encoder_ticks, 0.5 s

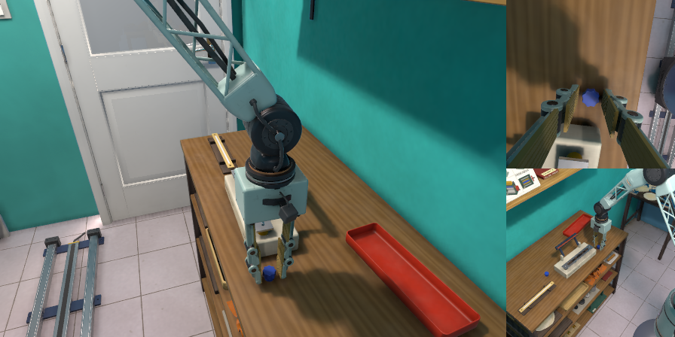R joints 6 34 111 0 35 -93, 731 -69 31, 0 0 -100, -100 5 0, 42. Torso joints 25. Camera 540 -580 613, 25 82 -52, 95 -31 -2
2112,2431,3314,2047,2448,995,42,25

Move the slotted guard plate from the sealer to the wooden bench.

2111,2405,3301,2047,2486,995,42,25
